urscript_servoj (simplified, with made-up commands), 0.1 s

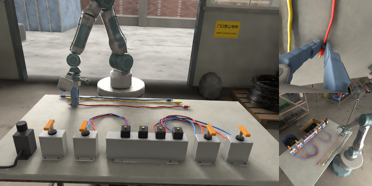R joints 44 15 138 37 19 9, 352 -239 814, 28 1 -96, 96 5 28, 13. Torso joints 62. Base. Camera 1413 101 1369, -91 2 -40, 0 100 4
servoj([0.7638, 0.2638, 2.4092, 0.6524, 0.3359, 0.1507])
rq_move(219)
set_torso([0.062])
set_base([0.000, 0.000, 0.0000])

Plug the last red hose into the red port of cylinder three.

servoj([0.7582, 0.2041, 2.3617, 0.4916, 0.4511, 0.2337])
rq_move(236)
set_base([0.000, 0.000, -0.0001])
